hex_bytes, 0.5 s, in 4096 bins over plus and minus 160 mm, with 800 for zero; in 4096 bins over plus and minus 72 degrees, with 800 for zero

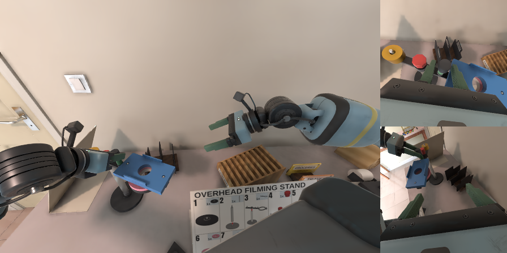R 71 277 335, -80 56 20, 24 1 97, 105. L -256 331 298, 16 65 74, 98 -2 -19, 39. Base. Head -21 35. Camera 653, 0 58 82, 100 0 0

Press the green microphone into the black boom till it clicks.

8008008008008008000BA9A88075D480A8027F7A64800800800800800
